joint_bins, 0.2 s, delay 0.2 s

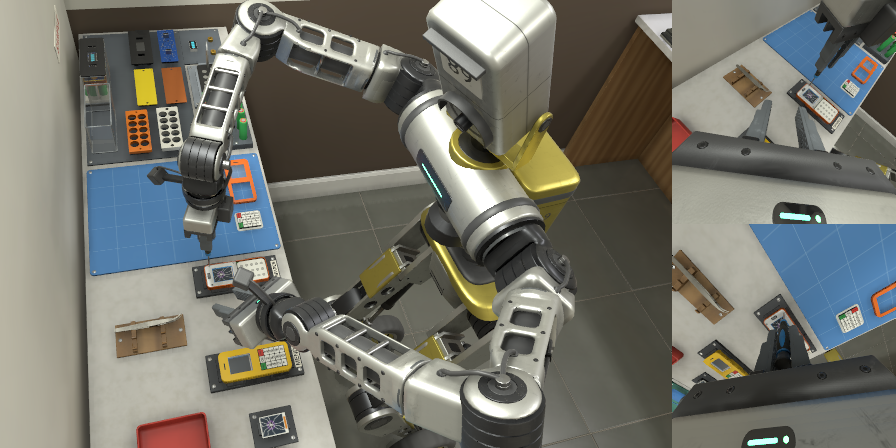R joints 105 30 -107 94 -78 81 -93, 463 -114 108, 0 -1 -100, -43 -90 1, 16. L joints 120 41 -132 118 -93 13 -163, 461 43 139, 37 -67 -64, -88 -48 0, 34. Torso joints 349. Base. Camera 572 534 1006, -30 -54 -78, -93 34 12

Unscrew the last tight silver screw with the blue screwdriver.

126 129 131 129 125 130 44 1 128 128 128 128 128 128 128 79 128 128 128 128
